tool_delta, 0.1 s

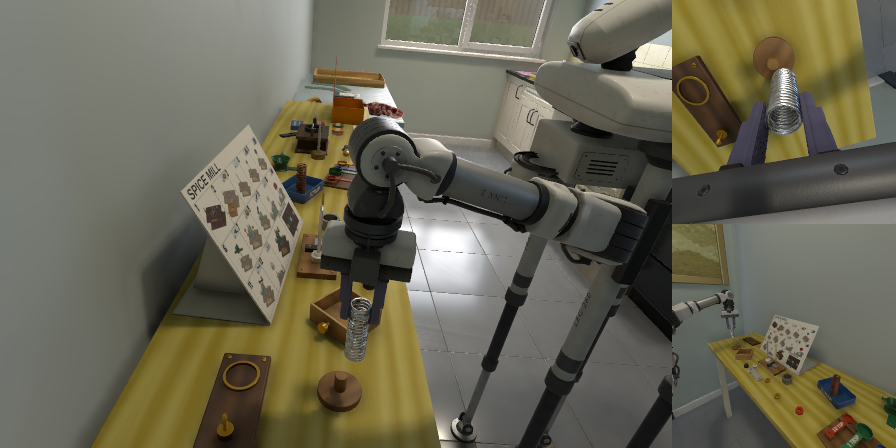R 63 367 437, 0 100 0, 99 0 -16, 29. Camera 1402, 4 48 88, 100 -8 0

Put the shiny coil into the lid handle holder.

R537486474500500497471
